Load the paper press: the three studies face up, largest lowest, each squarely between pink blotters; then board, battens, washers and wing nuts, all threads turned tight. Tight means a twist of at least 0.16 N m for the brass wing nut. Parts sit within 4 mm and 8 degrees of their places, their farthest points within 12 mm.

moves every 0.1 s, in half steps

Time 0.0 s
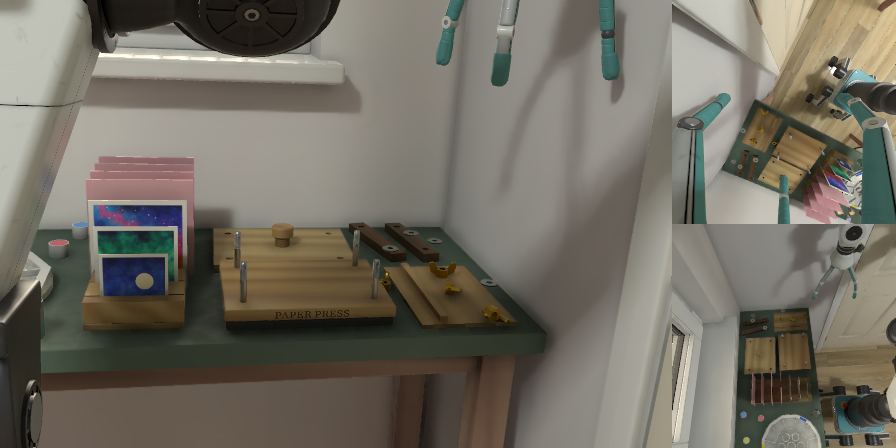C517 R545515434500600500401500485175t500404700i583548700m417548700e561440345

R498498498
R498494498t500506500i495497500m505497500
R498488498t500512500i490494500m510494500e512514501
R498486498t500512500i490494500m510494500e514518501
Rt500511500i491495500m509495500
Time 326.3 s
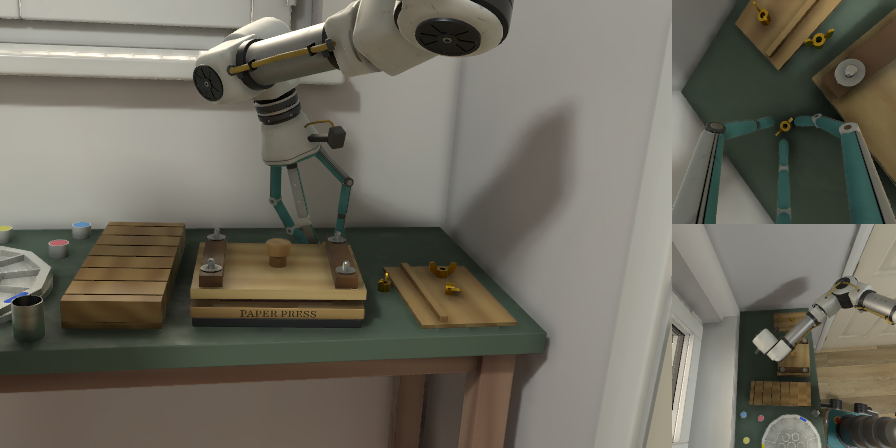C517 R501589508532594515416535459036t500476700i521513700m479512700e526497422

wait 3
R500498498500500502500
R504496500493500516500
R510496503484500531500
R516494507477500546500
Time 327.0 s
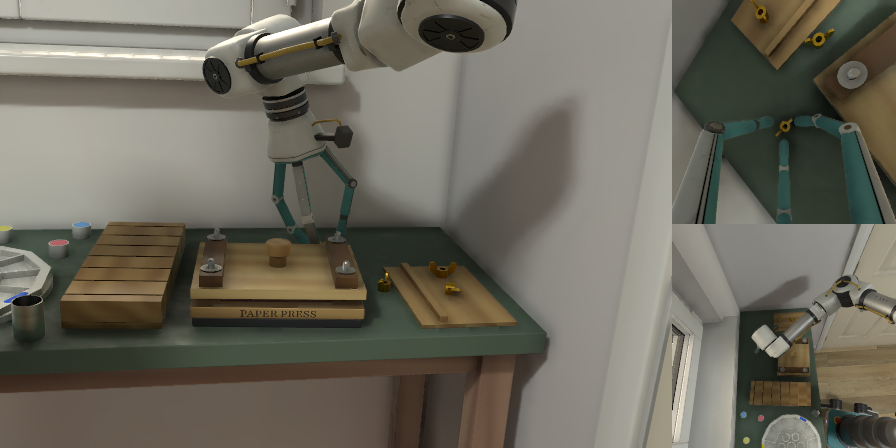C517 R501589508528595513415530458036t500476700i521513700m479512700e527496422

R515496509476500552500
R512494507483500541500
hold
hold
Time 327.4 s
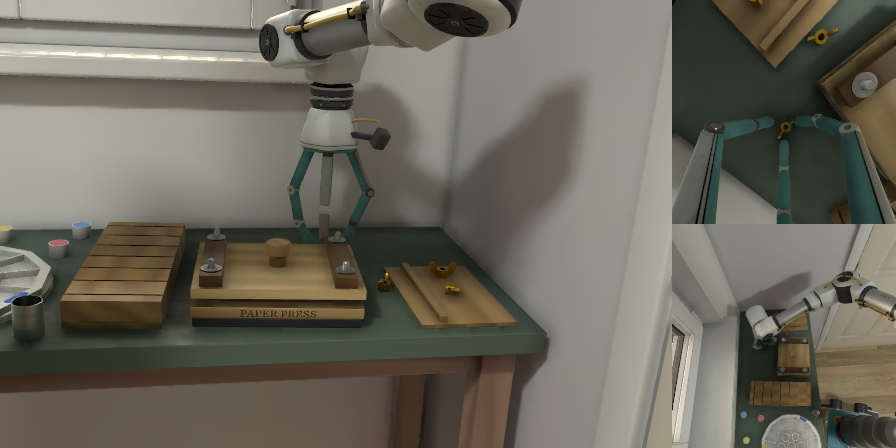C517 R502589508502600500410502456036t500476700i521513700m479512700e529493423

hold
hold
hold
R498498496500506500500
R496498496500512500500
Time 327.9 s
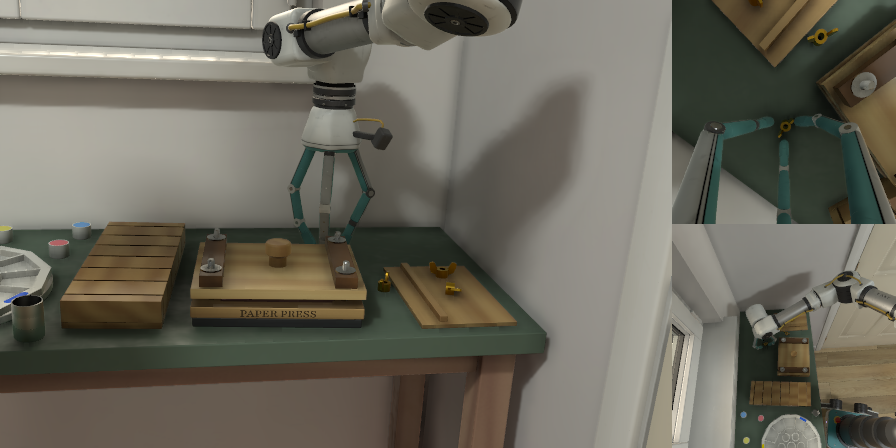C517 R502589508500600500410500456036t500476700i521513700m479512700e529493423

R496502494500520500500
R497504492500524500500
R497506492500520500500
R498506496t500503500i497498500m503498500
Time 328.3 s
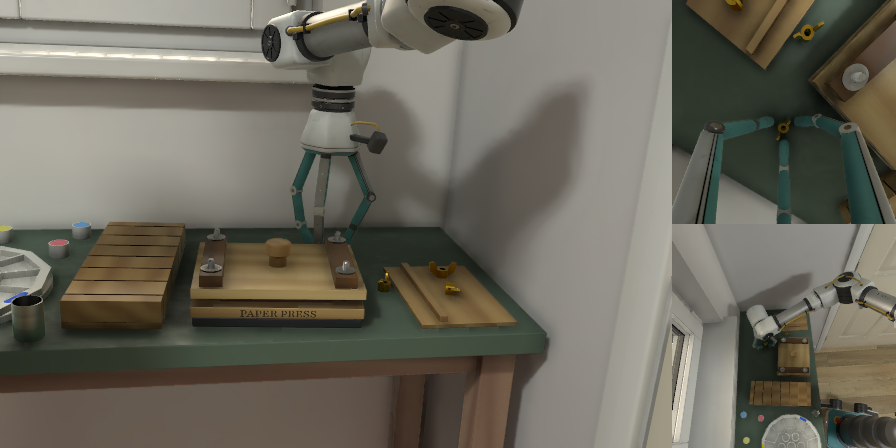C517 R502590507500600500405500468036t500476700i521513700m479512700e529494422

Rt500505500i495497500m505497500
Rt500505500
R498498498t500505500i495497500m505497500
Rt500505500i495497500m505497500
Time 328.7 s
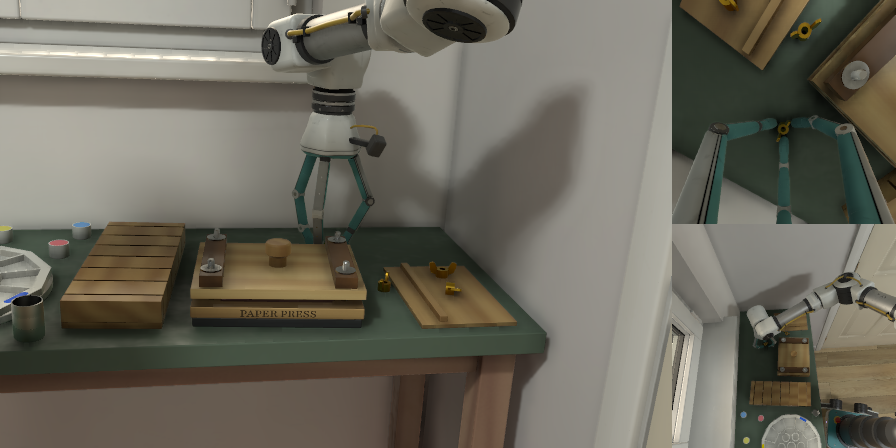C517 R502591507500600500405500469026t500481700i517510700m484510700e529494422

Rt500505500i495497500m505497500
Rt500505500i495497500m505497500
Rt500505500i495497500m505497500
Rt500501500i495497500m501500500
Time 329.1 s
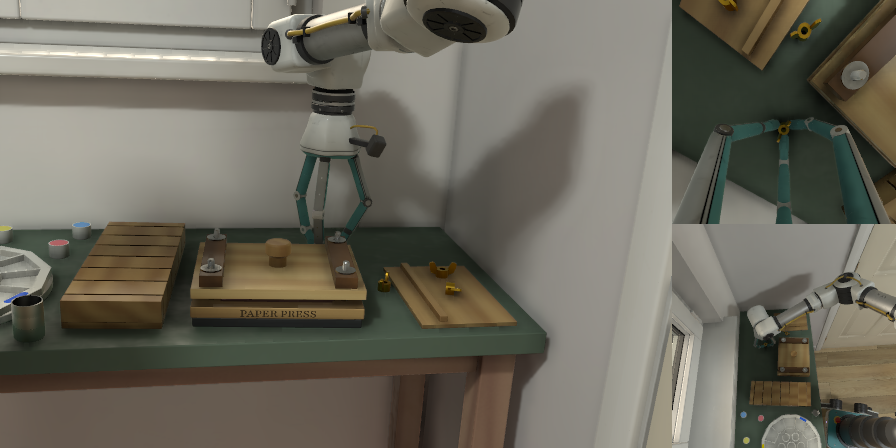C517 R502591507500600500405500469014t500486700i511507700m489507700e529494422

Rt500503498i496497498m504498498
Rt500508497i491495496m509494496
Rt500512496i488493494m514491494
Rt500509498i490494496m511493496
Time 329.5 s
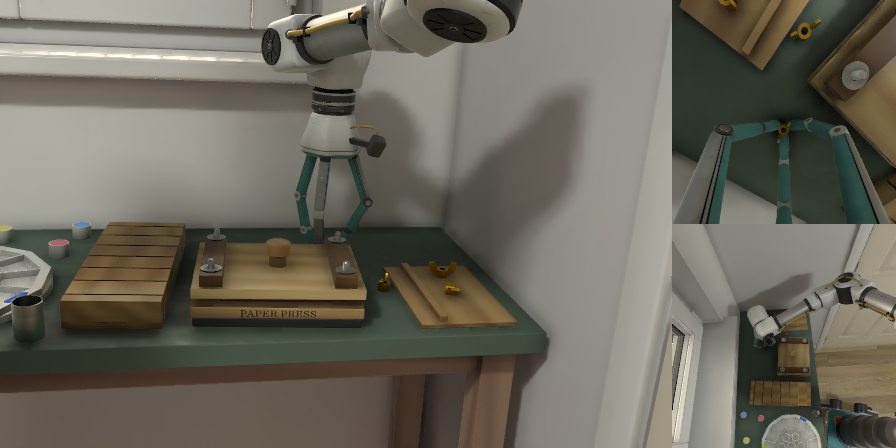C517 R502591507500600500405500469012t500487699i510506700m489507700e529494422

hold
hold
Rt500508497
hold
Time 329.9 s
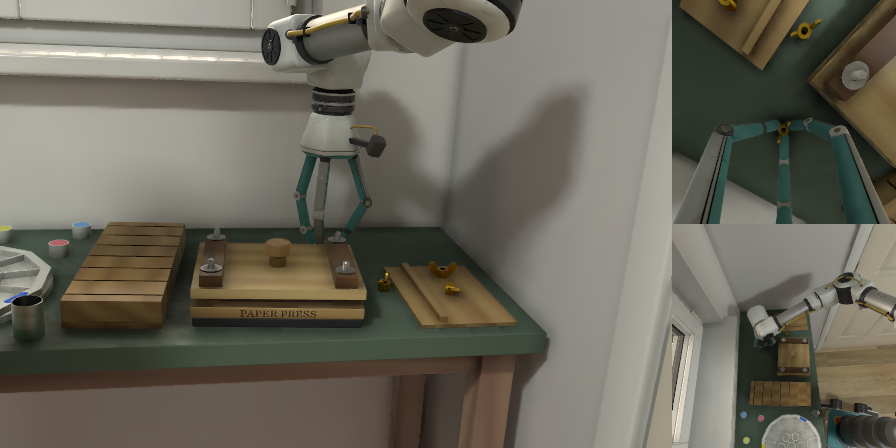C517 R502591507500600500405500469012t500487700i510506700m489507700e529494422

hold
R498492498
R498486498
R496472498
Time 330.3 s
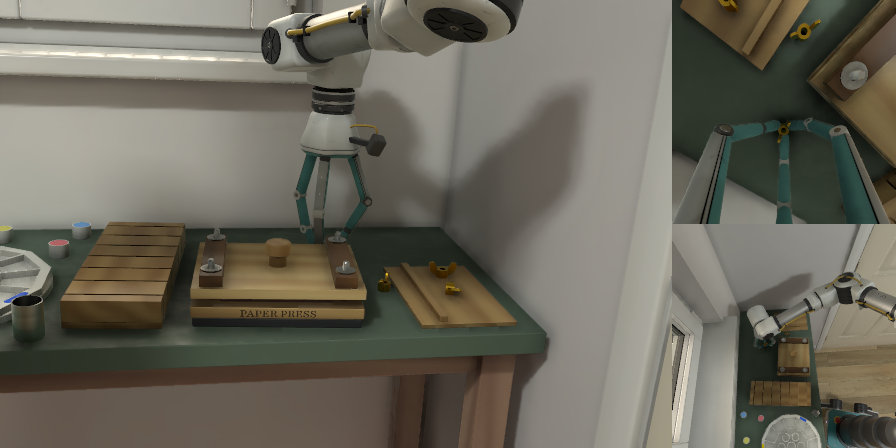C517 R502590507500600500405500469012t500487699i510506700m489507700e529494422

R490462493500498498500
R469452480500494500500
R447446462500486500500
R426446448500480500500
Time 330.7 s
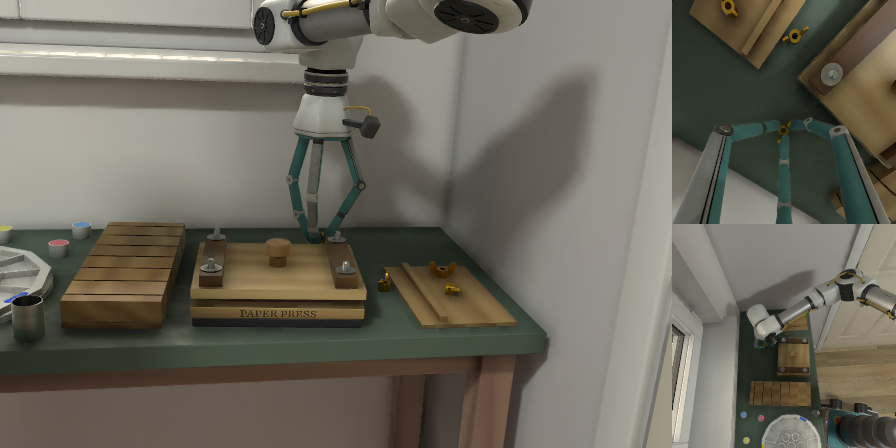C517 R498583505500600500406500466012t500487699i510506700m489507700e531492421

R416450440500476500500e519484487
R410456437500474500500i490495496m511492495
R408458437498472500500
R405462435498470500500
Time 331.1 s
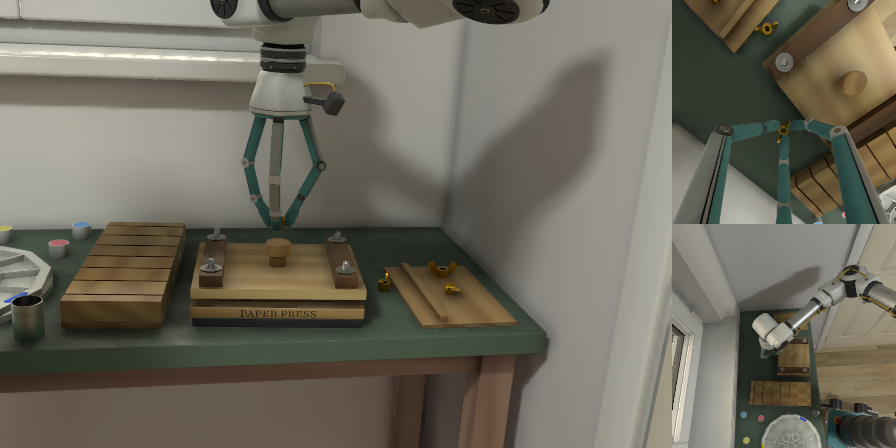C517 R485576496500600501411501454012t500487699i510506700m489507700e534490419

R406464437498470500500
R410470439500472500500
R418476444500476500500
R435484455500484500500
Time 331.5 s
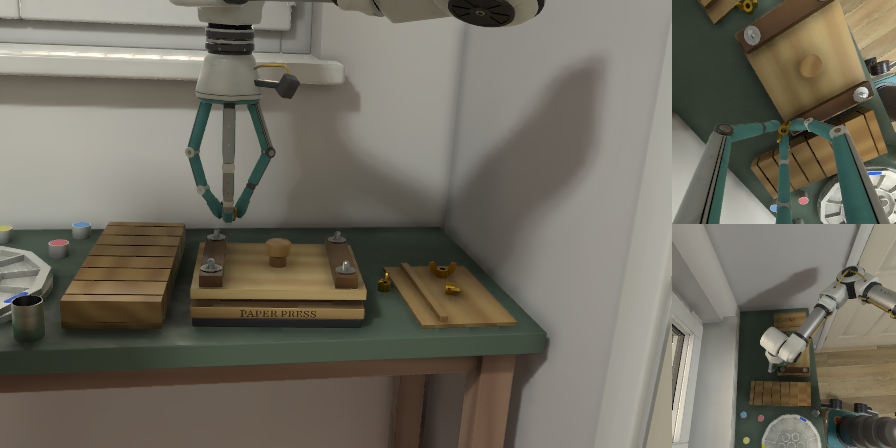C517 R470571485501600501420501440012t500487699i510507700m489506699e533491420

R456490469498490502500
R475494482
hold
hold
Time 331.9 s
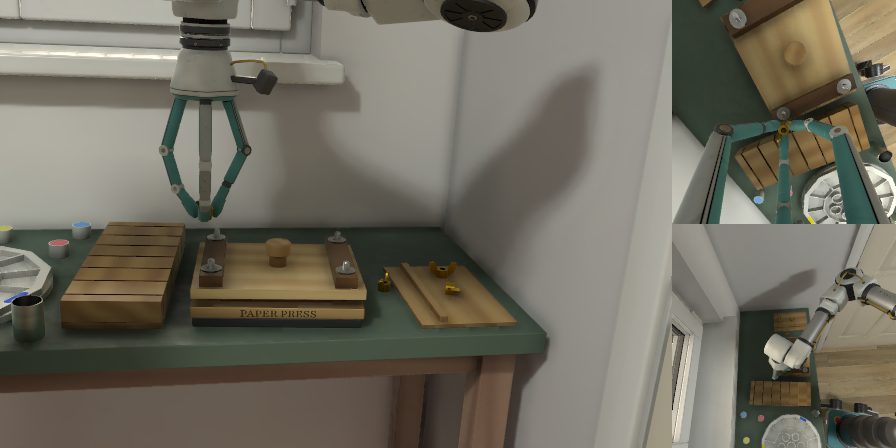C517 R463569480500600500424500435012t500487699i510507700m489506699e532492420

hold
hold
R504498496
R513500493
R519504489
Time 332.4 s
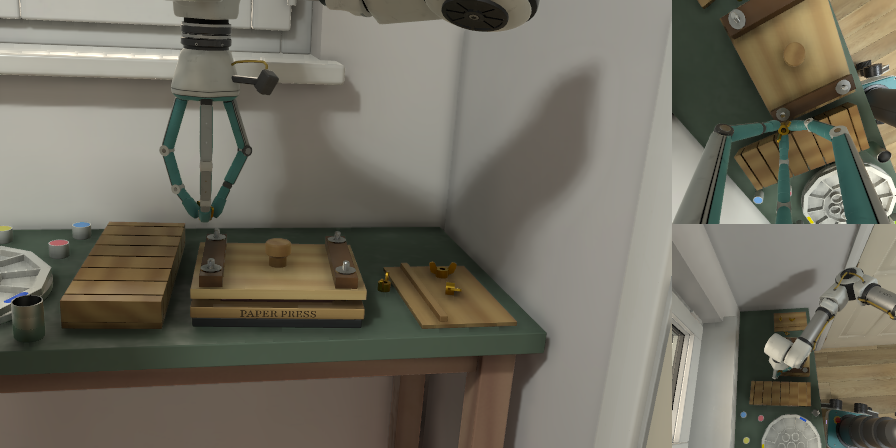C517 R463569480500600500424500435012t500487699i510507700m489506699e532491420

R523506490
R517508491
R508510495
R500510498
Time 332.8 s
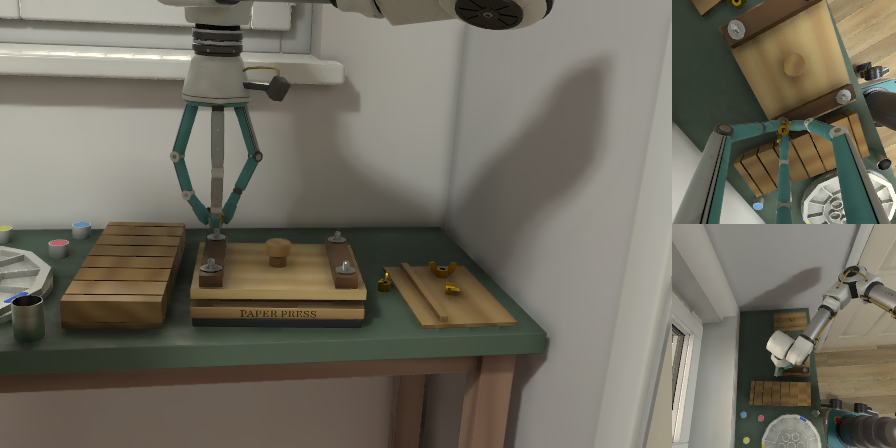C517 R467571478500600500424500435012t500487699i510507700m489506699e534491417

R498510500i491493496m511493496
R498508500
R498506498
R498504498502506498500
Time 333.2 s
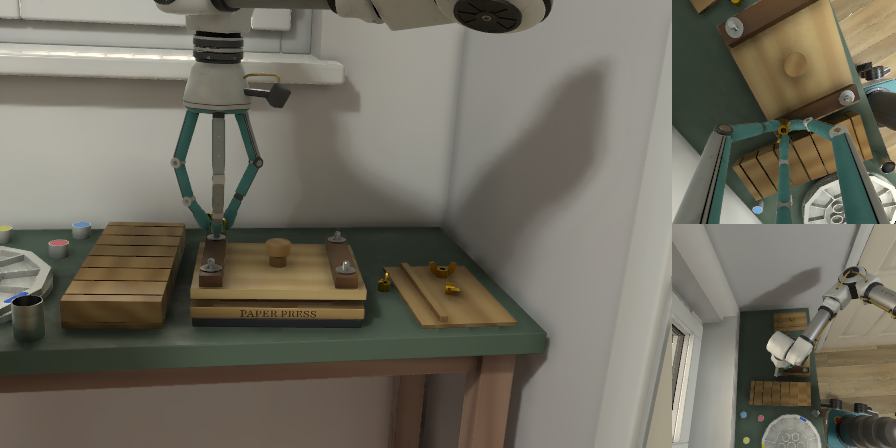C517 R467573479500600500424500435012t500487699i510506700m489506700e534492417

R498502498502518498500
R498500498500548500500i491496497m511492496
R498498498500582500500
R498498498500610500500
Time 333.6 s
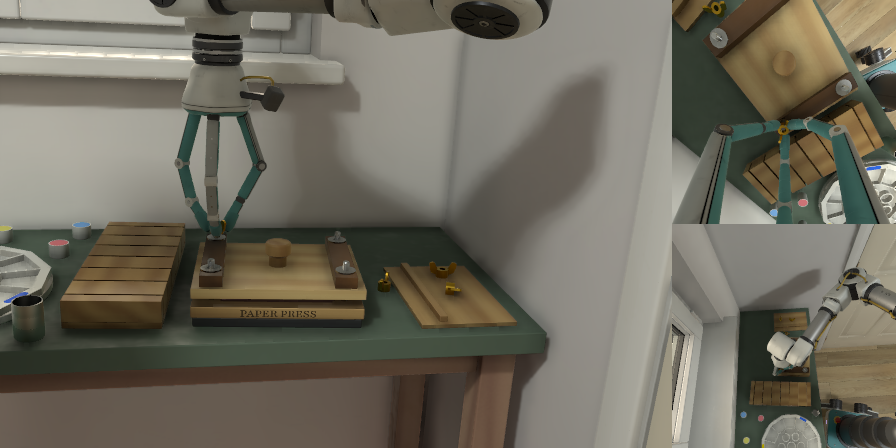C517 R467573479500600500411500455011t500487699i511505700m490507700e533493417

R498498498500626500500i490497496m510490495
R498498498500632500500
R498498498500626500500i489498496m510489495e495520488
R498498498500590500500
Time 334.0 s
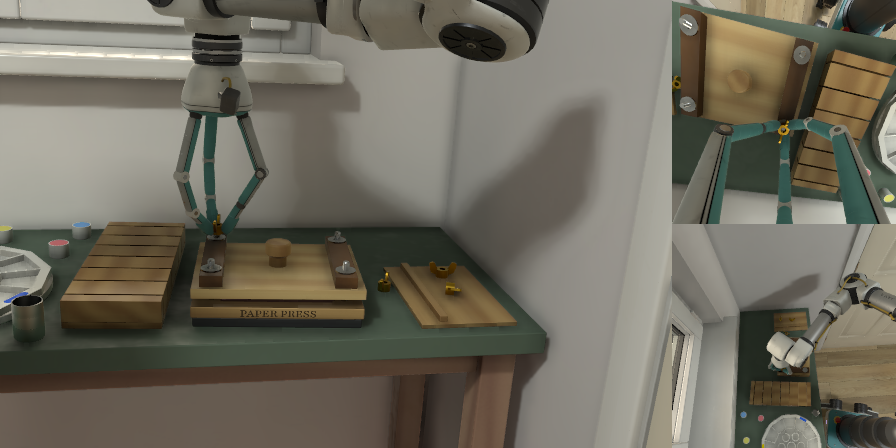C517 R467574479500600500404500528011t500487699i510505699m490507700e532498415

R498498498500548500500i490498497m509490496
Ri489497496m510489495
Ri490497497m509490496
hold
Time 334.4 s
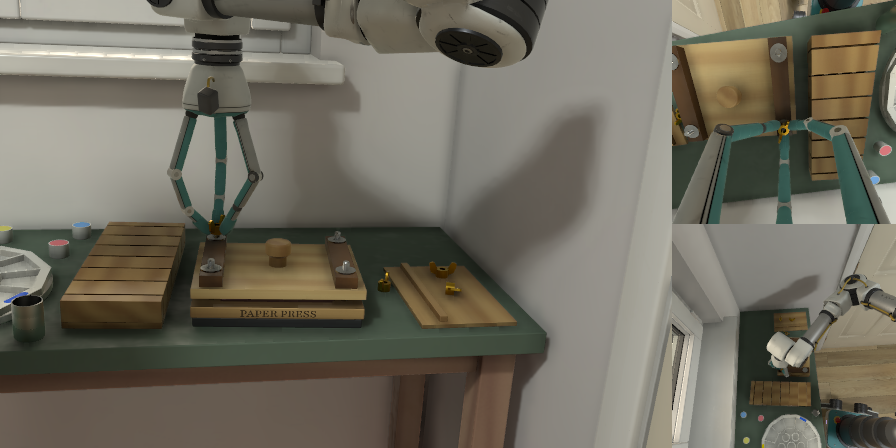C517 R467574479500600500412500547011t500487699i510506699m490507700e531499414

Ri490498497
Rt500504499i495499499m505495498
Rt500499500i500499500m501500500
Ri501500500m499500500
Rt500498500i501501500m498500500
Rt500498500i502501500m498501500
Rt500497500i502502500m497501500
Rt500492500i508505500m491504500
Rt500487500i512507499m488506499
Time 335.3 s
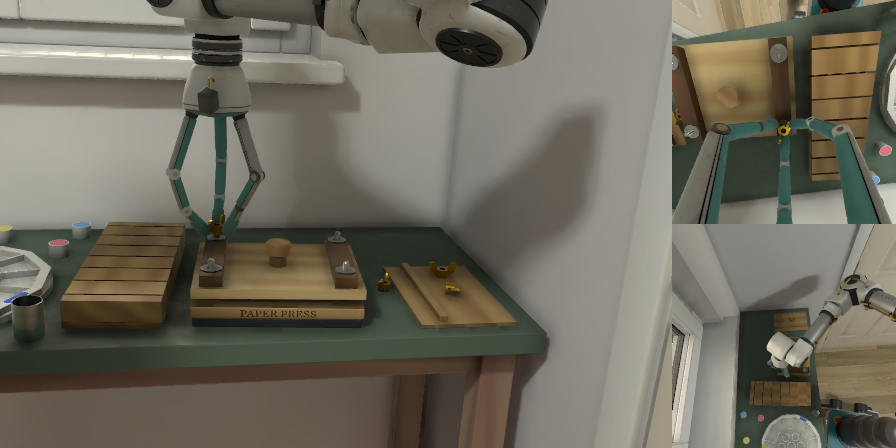C517 R467574479500600500412500547022t500482699i514508700m485510700e531499414

R498496498t500490500i510506500
Rm495502500
hold
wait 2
R498496498
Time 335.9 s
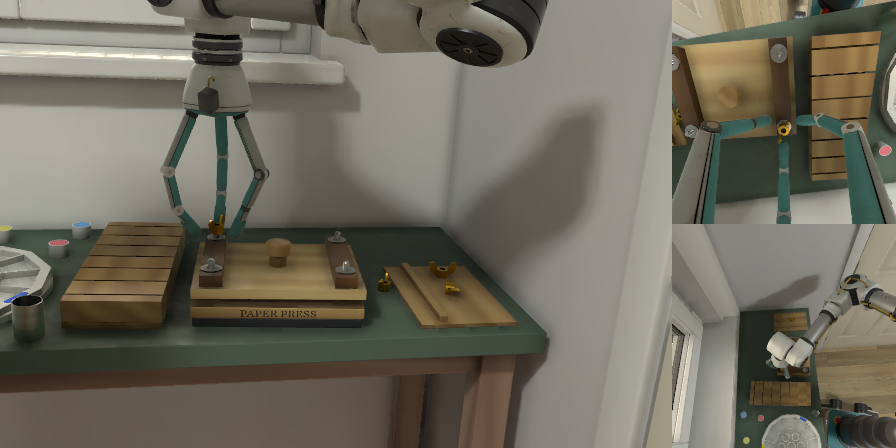C517 R467573479500600500412500547043t500472699i524514700m475514700e531499414

R498494498
hold
R494494500498500496500
R486498501495500488500
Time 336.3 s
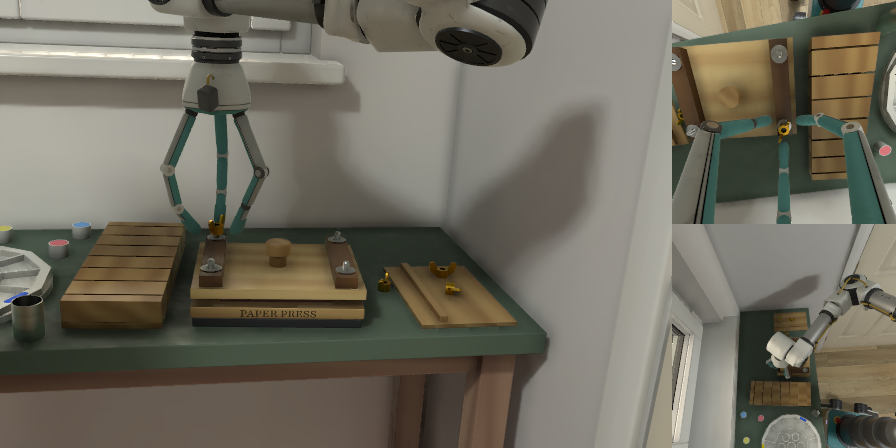C517 R467573479501600500412501547043t500472699i524514700m475514700e531498415

R478502502489500481500
R472504504486500475500
R470502500488500477500
R470500494
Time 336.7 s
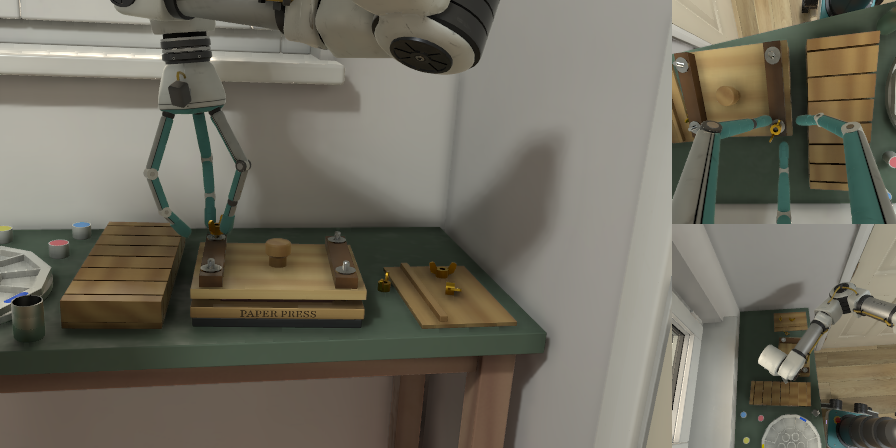C517 R463574479514599492413516547043t500472699i524514700m475514700e522501423

R467498490497500492500
R458498495
R457498511
R462500529
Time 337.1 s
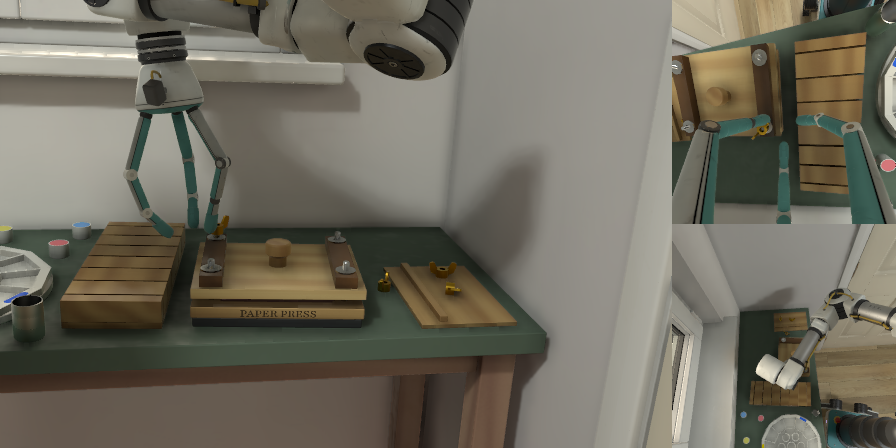C517 R457574479517598491413519546046t500469700i524514700m475514700e517504427

R479498543
R501498546t500505500
R525498540t500505499
R542498525t500505499
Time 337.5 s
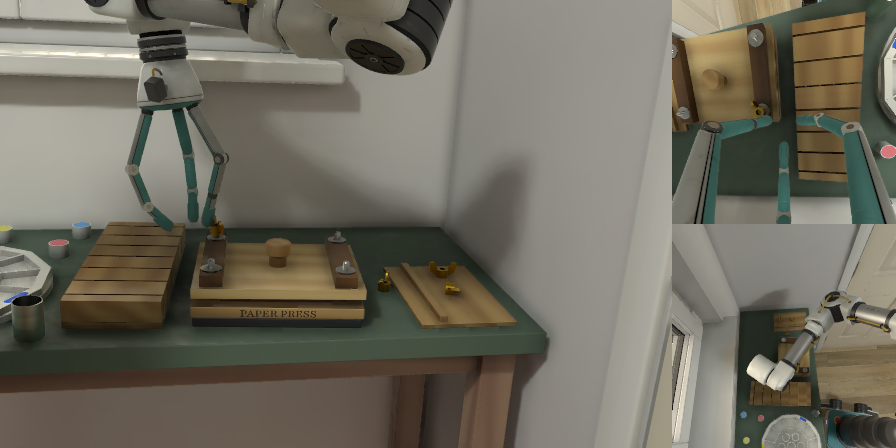C517 R458574486516598491413519547042t500474699i524514700m475514700e513503431

R550498502
R546498477
R529498458t500497501
R510498449t500494502
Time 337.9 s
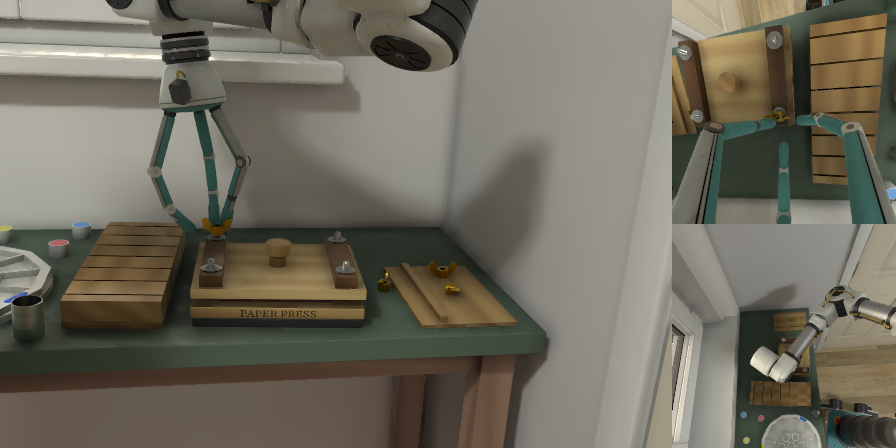C517 R464574483516598492413518546040t500478698i524514700m475514700e519502427

R487498453t500492502
R469500464t500493501
R465500479
R473500490
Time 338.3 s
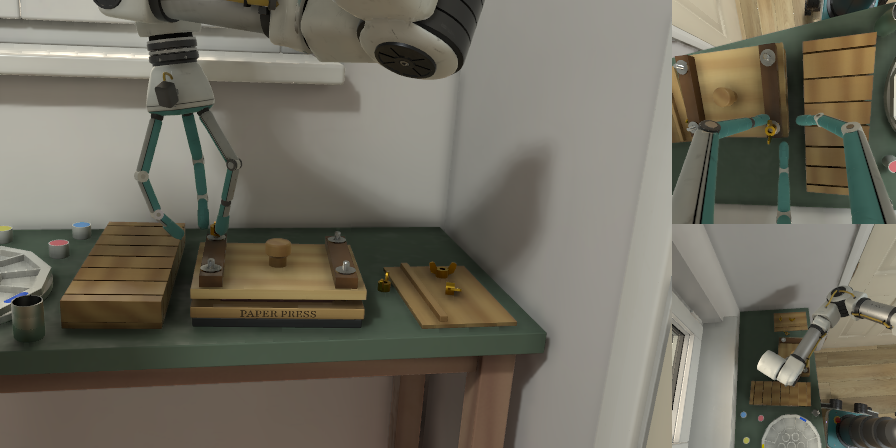C517 R461574478516598492413518546046t500467700i524514700m475514700e519503425

R486498495
Rt500503500
Rt500504499
Rt500505499
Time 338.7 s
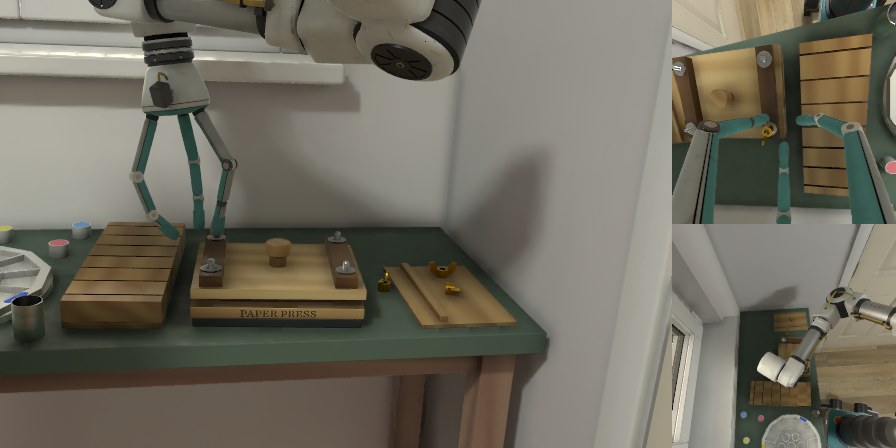C517 R460574478516598491413518546046t500468700i524514700m475514700e519503426

R494498500t500506499
R486498501
R475498506t500506499
R470498522
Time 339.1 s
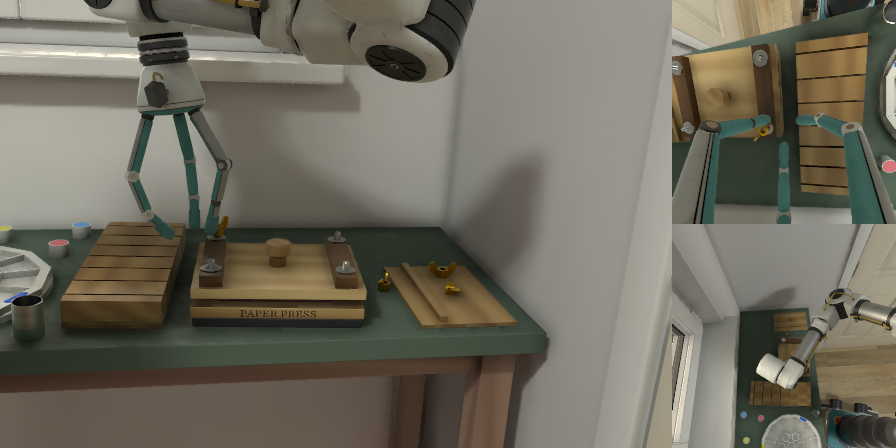C517 R458574478516598491413518546045t500470700i524514700m475514700e517504427

R471498536t500505499
R491498545t500505499
R513498545t500506499
R538496531
